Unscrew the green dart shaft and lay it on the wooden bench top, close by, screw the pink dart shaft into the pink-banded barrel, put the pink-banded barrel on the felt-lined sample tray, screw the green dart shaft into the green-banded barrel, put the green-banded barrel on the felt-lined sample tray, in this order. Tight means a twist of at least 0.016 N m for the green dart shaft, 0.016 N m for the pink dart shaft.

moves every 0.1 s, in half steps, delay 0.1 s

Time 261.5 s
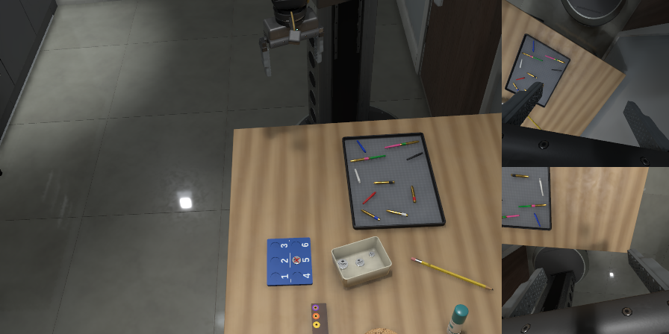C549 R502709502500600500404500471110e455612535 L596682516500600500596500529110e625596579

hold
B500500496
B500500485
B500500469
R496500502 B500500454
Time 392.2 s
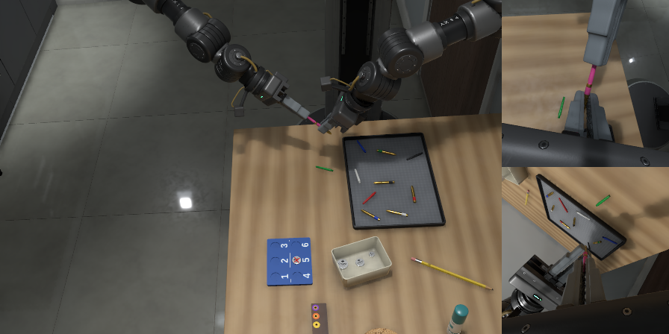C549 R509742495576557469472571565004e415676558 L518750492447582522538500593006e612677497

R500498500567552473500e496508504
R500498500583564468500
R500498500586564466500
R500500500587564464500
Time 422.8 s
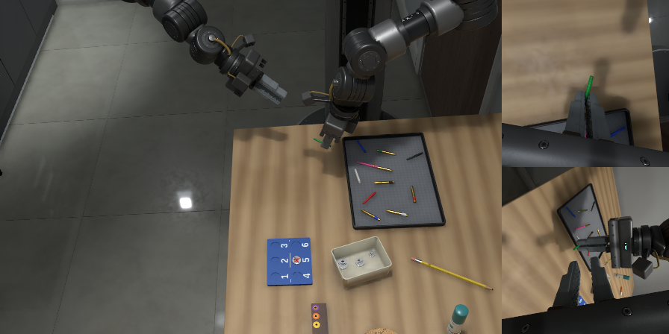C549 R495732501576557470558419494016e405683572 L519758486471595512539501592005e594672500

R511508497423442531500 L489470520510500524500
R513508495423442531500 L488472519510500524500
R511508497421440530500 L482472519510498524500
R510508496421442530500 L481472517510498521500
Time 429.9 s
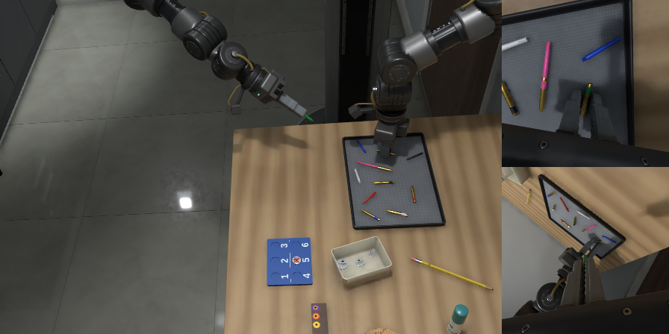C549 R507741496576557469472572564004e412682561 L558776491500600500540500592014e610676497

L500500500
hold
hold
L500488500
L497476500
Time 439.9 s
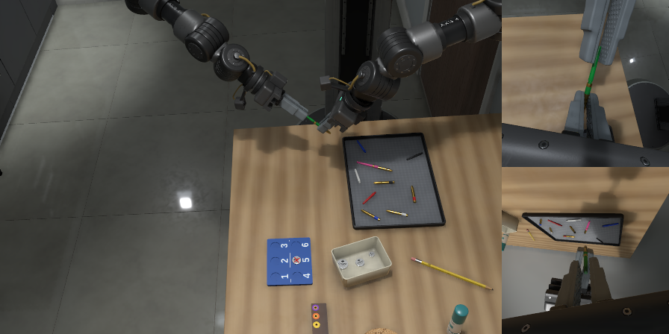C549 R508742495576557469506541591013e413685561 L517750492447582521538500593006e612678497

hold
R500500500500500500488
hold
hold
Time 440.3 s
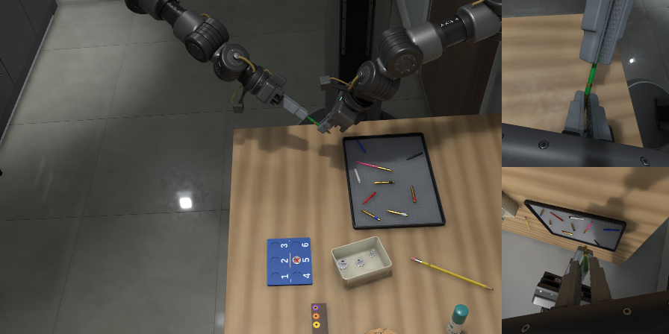C549 R508742495576557469499549587013e413685561 L517750492447582521538500593006e612678497

hold
R500498500507504498500
R500498500535526486500e500498500
R500500500567550473500
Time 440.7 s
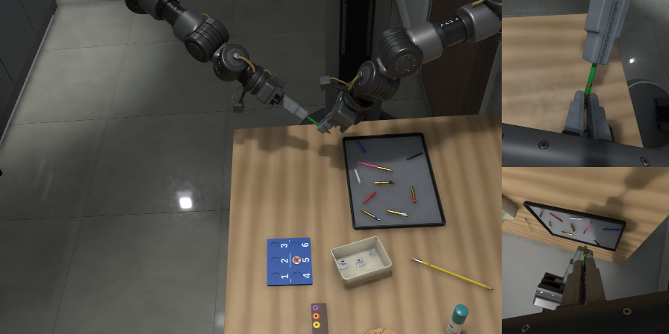C549 R508742495576558470502545589004e413685561 L517750492447582521538500593006e612678497

R501500501584564467500
R500500500586564466500
R500498500586566466500
R500500500586566466500
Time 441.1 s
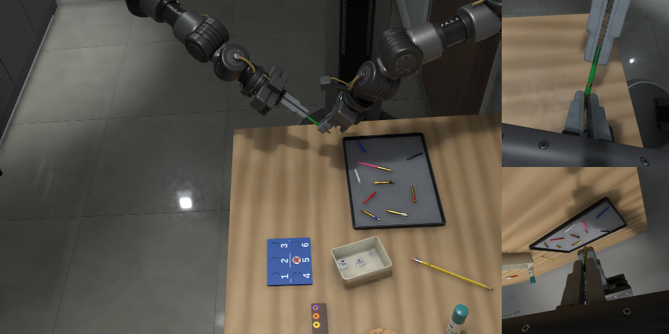C549 R508742495576557470547483586004e413687561 L517750492447582521537500593006e612678497

R500500500588566465500e499512504
R500500500588566465500
R500500500587564467500
R500500500586566466500
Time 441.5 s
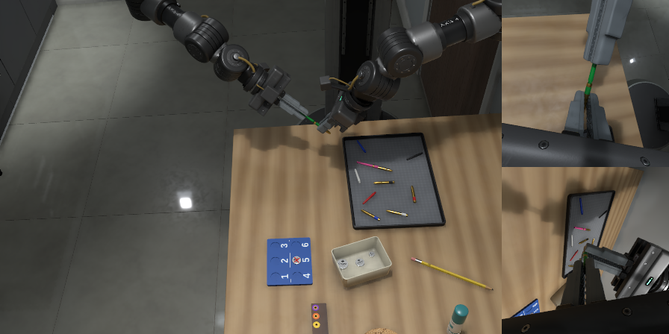C549 R508742495576558470565429528004e413690562 L517750492447582521537500593006e612678497

R500500500586566466500
R500498500587566467500e500510503
R500498500587566467500
R500500500588566465500
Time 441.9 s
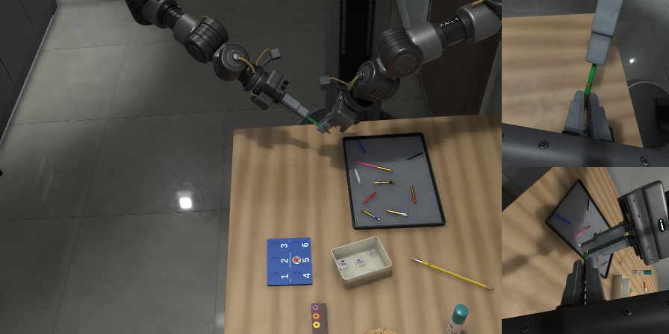C549 R508742495576558469539422451004e413694562 L517750492447582521537500593006e612678497

R500500500587566464500
R500500500586564466500e501512501
R500500500587564467500
R500500500587564467500
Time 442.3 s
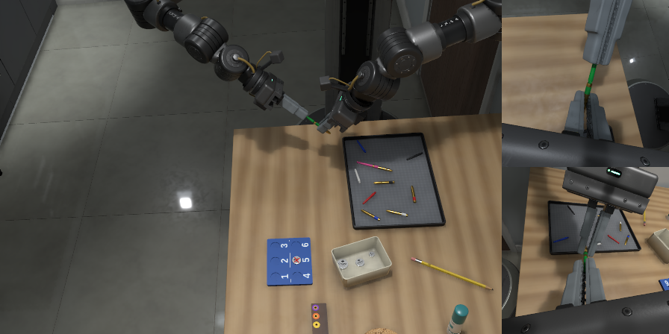C549 R508742495576557470488466407004e413697563 L517750492447582521538500593006e612679497

R500500500587566467500
R500500500586566466500
R500500500586566466500e502514504
R500500500588566465500
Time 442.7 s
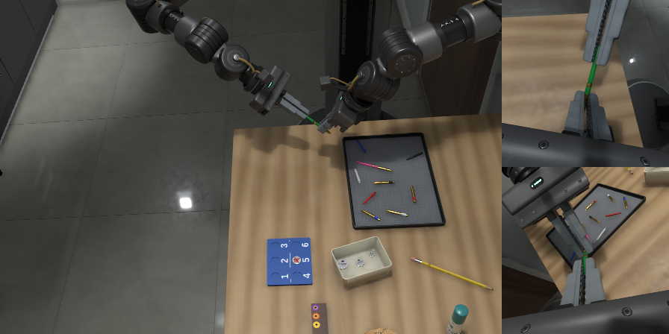C549 R508742495576557469444533424004e414701563 L517750492447582521538500593006e612678497

R500500500588564465500
R500500500586564466500
R500500500586564466500e502514504
R500500500580560469510
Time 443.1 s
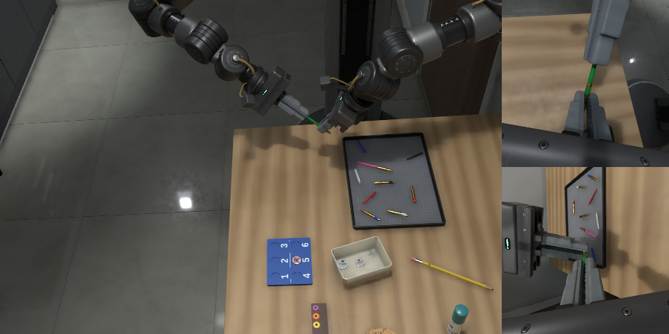C549 R508742495576557470438578491004e415704564 L517750492447582521538500593006e612678497

R501498501552538480509
hold
hold
R500500500
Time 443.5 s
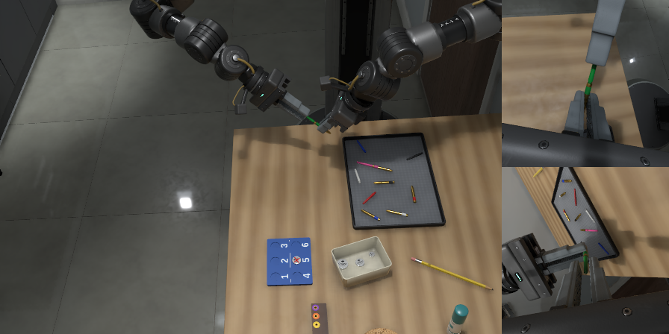C549 R508742495576558470450581529013e415706564 L517750492447582521538500593006e612678497

hold
hold
R500500500500502500500
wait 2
R500500500465472514500
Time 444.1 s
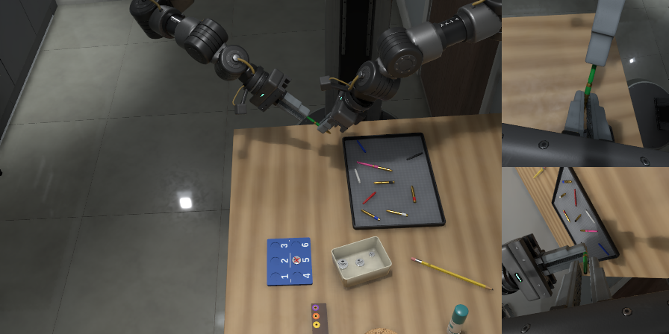C549 R508742495576558469450581530013e415706564 L517750492447582521538500593006e612678497

R500500500428446528500
R500500500413436533500
R501498501414436534500e494478497
R500500500413434536500
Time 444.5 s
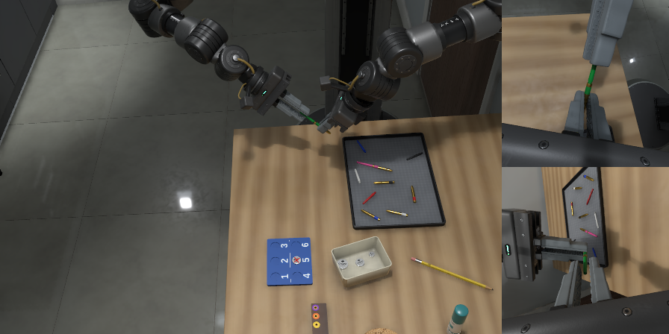C549 R508742495576557469436574479013e415705564 L517750492447582521538500593006e612678497

R500498500414436534500
R499500501413436533500
R499500501413434533500
R500500500414434534500e497480497
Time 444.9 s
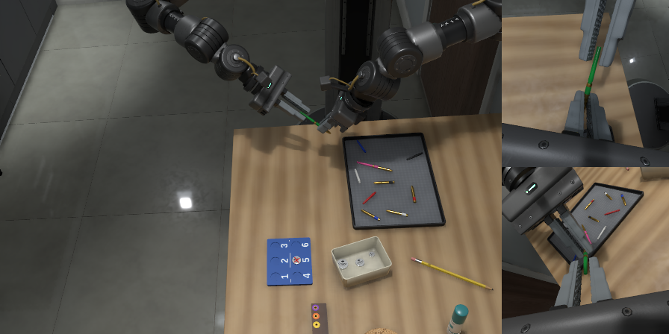C549 R508742495576557469449523417013e414701563 L517750492447582521538500593006e612678497

R501498499413436536500
R500500500414436534500
R501500501413434533500
R500500500413434533500
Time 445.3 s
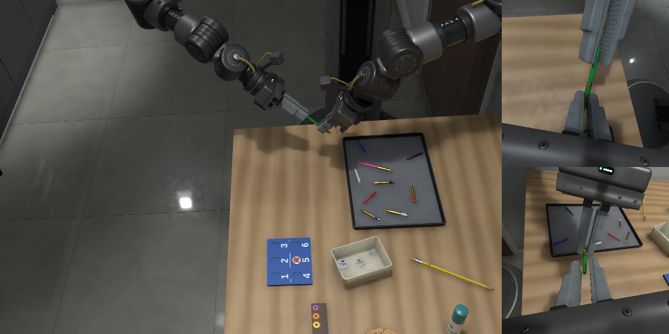C549 R508742495576558469496457410013e413697563 L517750492447582521538500593006e612678497

R500500500412434535500e497478497
R500500500412436535500
R501500501414436534500
R501498501414436534500
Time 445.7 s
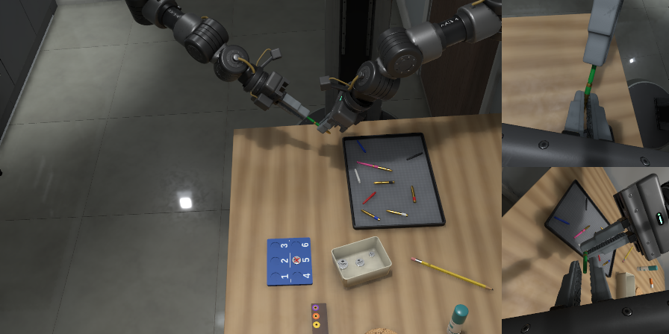C549 R508742495576557469546419462013e413694562 L517750492447582521538500593006e612678497

R500498500414436534500
R500500500413436533500
R500500500412434535500e499482499
R499500501414434534500
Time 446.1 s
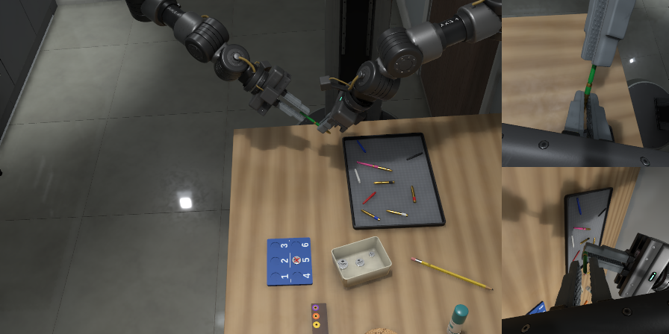C549 R508742495576557469565435539013e413691562 L517750492447582521538500593006e612678497

R501498501414434534500
R501500501413434533500
R500500500413434533500e500480497
R500500500412436535500
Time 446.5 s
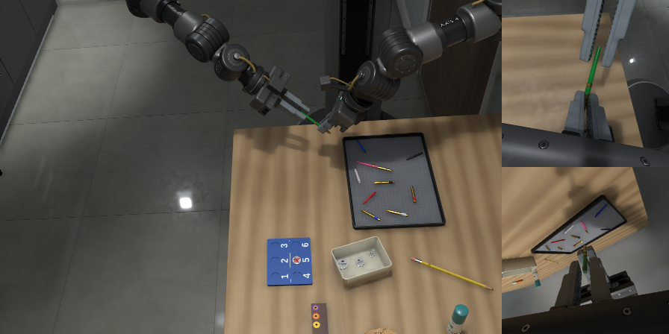C549 R508742495576557470542493591013e413687561 L517750492447582521538500593006e612678497

R500498500412436535500
R500500500413434536500
R500500500420438531500
R500500500450462521500
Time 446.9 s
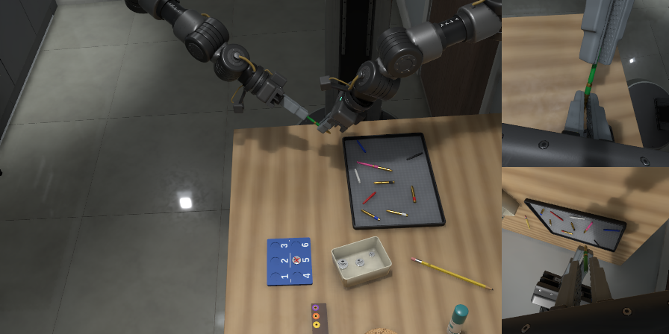C549 R508742495576557469491556582013e413684560 L517750492447582521538500593006e612678497

R499500501482486507500
hold
R500500500500500500487
hold
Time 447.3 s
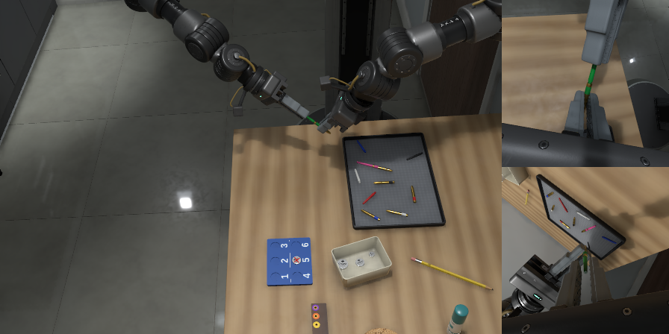C549 R508742495576557470472571565013e413683560 L517750492447582521538500593006e612678497

hold
hold
R500500500506504497500
R500500500535526486500e500502500
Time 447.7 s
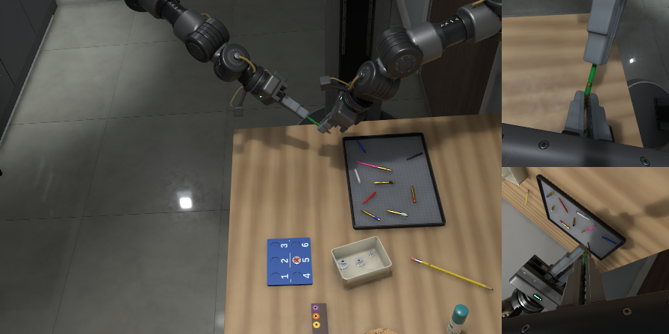C549 R508742495576557470472571565004e413683560 L517750492447582521538500593006e612678497

R500500500567552473500
R500500500584564467500
R500500500586566466500
R500500500586564466500e499514504
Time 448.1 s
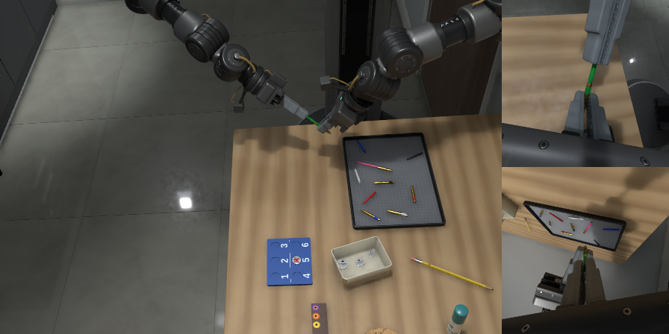C549 R508742495576557469506540591004e413685561 L517750492447582521538500593006e612679497

R500500500587564467500
R500500500587566467500
R501500501587566467500
R500500500588566465500
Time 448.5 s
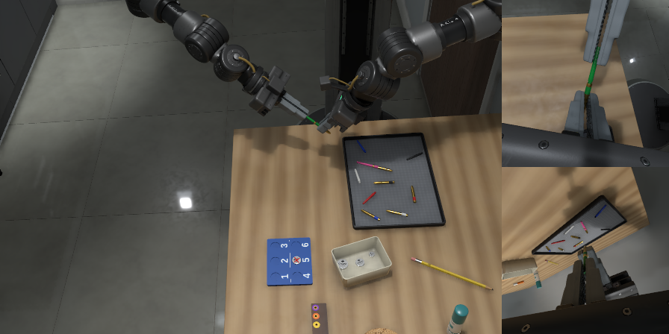C549 R508742495576558470552475582004e413688561 L517750492447582521537500593006e612678497

R500500500586566466500e499514504
R500500500586566466500
R500498500587566467500
R500498500586564466500
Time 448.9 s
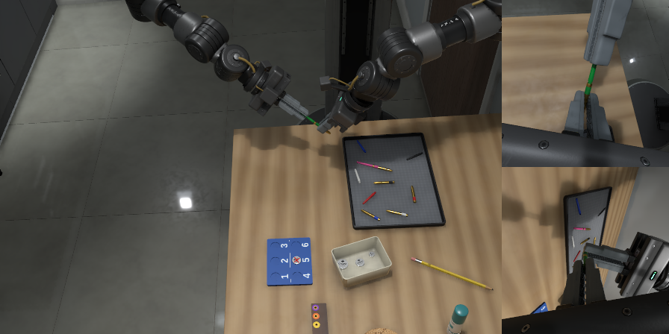C549 R508742495576557469564425518004e413692562 L517750492447582521538500593006e612678497

R500500500586564466500e501514501
R500500500588566465500
R500500500587564467500
R500500500586564466500
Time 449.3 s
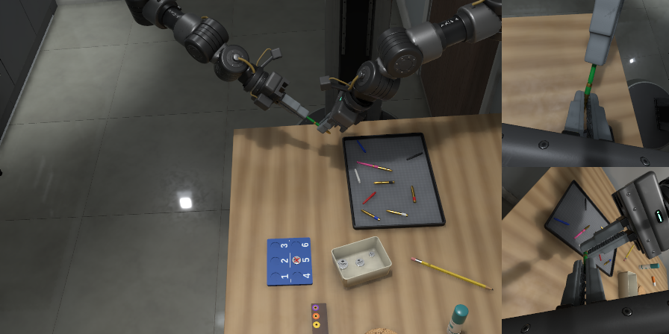C549 R508742495576557470533425442004e413695562 L517750492447582521537500593006e612678497

R500500500586566466500e501512501
R500500500588566465500
R500500500588566465500
R500500500587566467500
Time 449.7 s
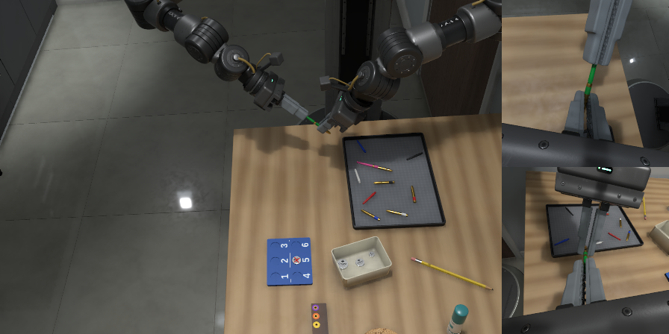C549 R508742495576557469481474405004e413698563 L517750492447582521537500593006e612679497

R500500500587566467500
R500500500588566465500e502514504
R500500500586564466500
R500500500587566464500
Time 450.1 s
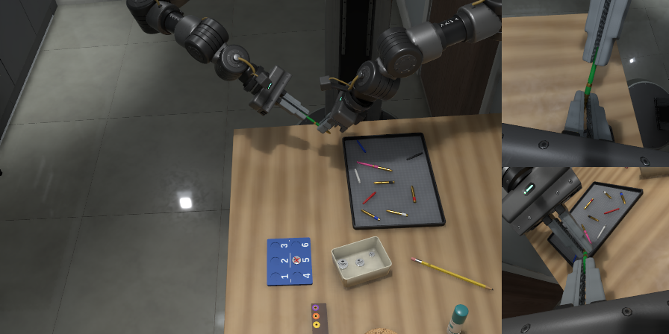C549 R508742495576558469441540430004e414702563 L517750492447582521538500593006e612678497

R500500500588566465500
R500500500586564466500e503510500
R500500500580560469510
R501500501552540480509
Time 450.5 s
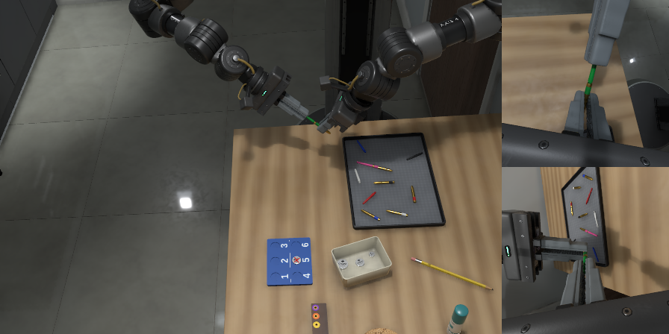C549 R508742495576557470440580501004e415705564 L517750492447582521537500593006e612678497

R500498500521516492500
hold
hold
R501500501
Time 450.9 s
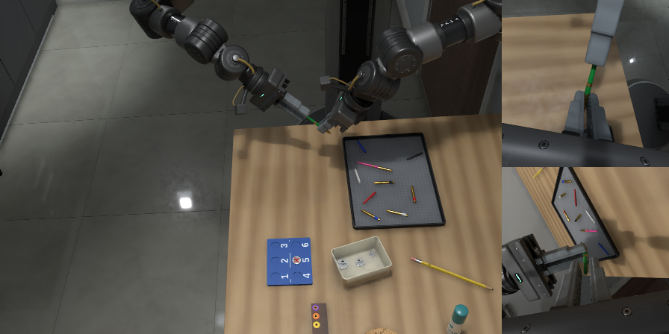C549 R508742495576558470450581529013e415706564 L517750492447582521538500593006e612679497

hold
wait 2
R500500500465474514500
R500500500428446528500
R500500500413436533500
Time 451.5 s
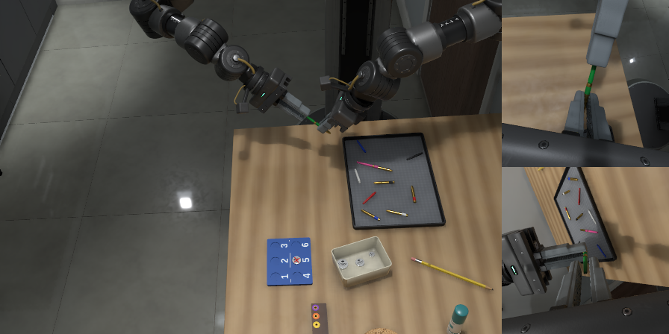C549 R508742495576558470442581509013e415706564 L517750492447582521538500593006e612679497

R500500500413436533500
R500500500414436534500e496476496
R500498500413434536500
R500498500414434534500
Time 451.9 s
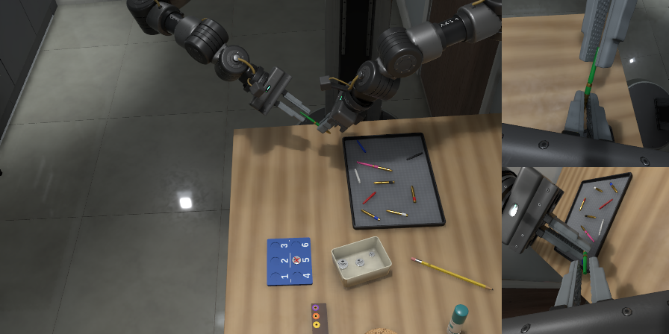C549 R508742495576557469439546436013e414702563 L517750492447582521538500593006e612678497

R500500500413434533500
R500500500413436533500
R499500501412436535500
R499500501413436536500
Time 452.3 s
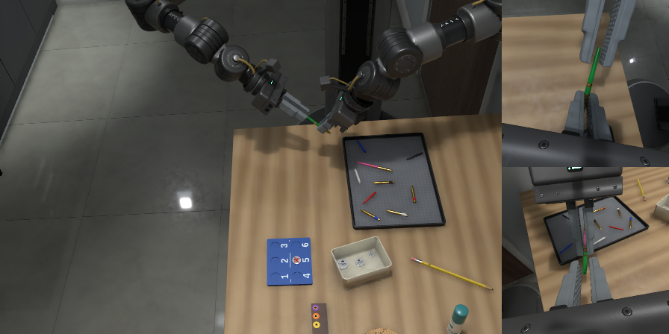C549 R508742495576557470476481405013e414699563 L517750492447582521538500593006e612678497

R500498500412434535500e497480497
R503500500412434535500
R500500500414434534500
R500500500414436534500
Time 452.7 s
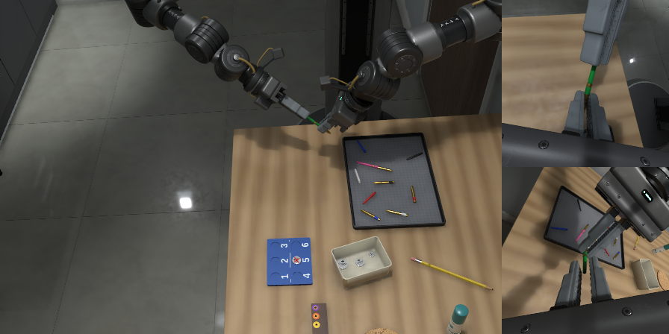C549 R508742495576557469529428437013e413696563 L517750492447582521538500593006e612678497

R500498500413436533500e498478496
R501500501413436533500
R501500501412434535500
R501500501413434536500
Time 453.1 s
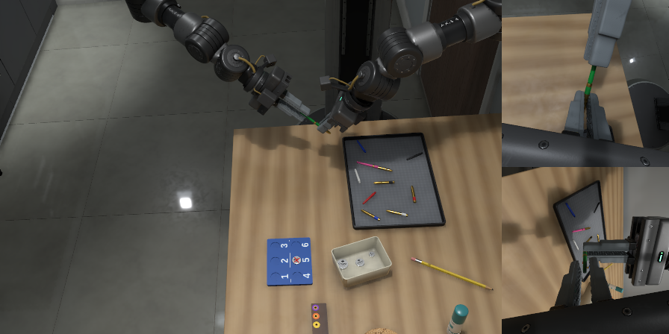C549 R508742495576557469562422510013e413692562 L517750492447582521538500593006e612679497

R500500500413434536500
R500500500413434533500
R500500500413434533500
R500498500412434535500e500478497
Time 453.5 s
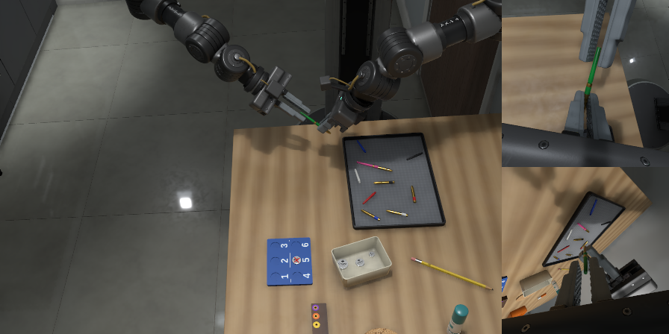C549 R508742495576557470555468577013e413689561 L517750492447582521538500593006e612679497

R500500500412436535500
R500500500414436534500
R500500503420438531500
R500498500448460520500
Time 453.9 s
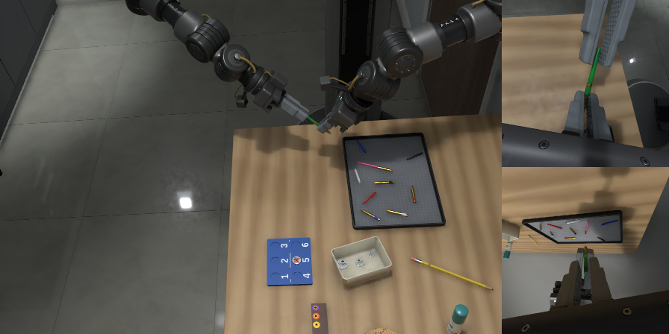C549 R508742495576557469511534593013e413685560 L517750492447582521538500593006e612678497

R500500500482486507500
hold
R500500500500500500487
hold
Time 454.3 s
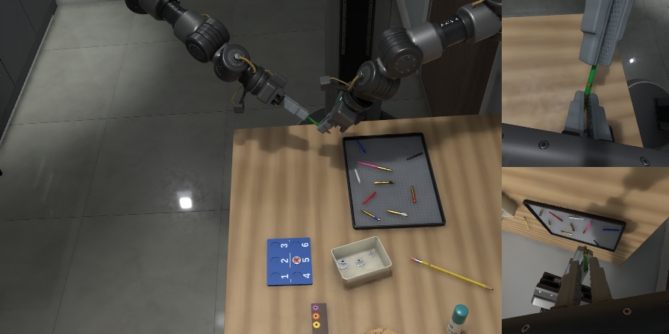C549 R508742495576557470498548587013e413684560 L517750492447582521538500593006e612678497

hold
hold
R500500500506506497500
R500500500535528486500
